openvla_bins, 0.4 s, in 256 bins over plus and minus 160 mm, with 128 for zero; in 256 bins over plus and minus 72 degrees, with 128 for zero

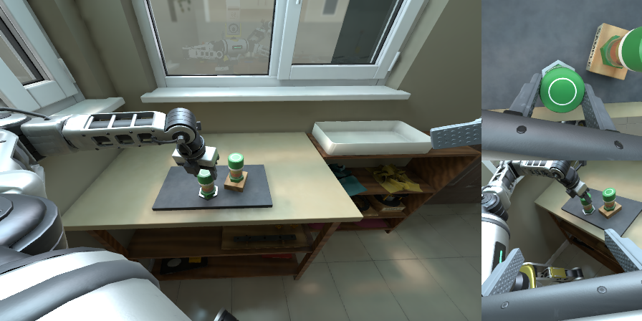R 170 -2 113, -74 14 65, 58 -36 73, 110. L -114 44 518, 6 56 82, 98 13 -17, 52. Camera 468, 0 -78 -63

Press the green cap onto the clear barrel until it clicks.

128 128 128 128 128 128 255 128 132 131 128 128 128 92
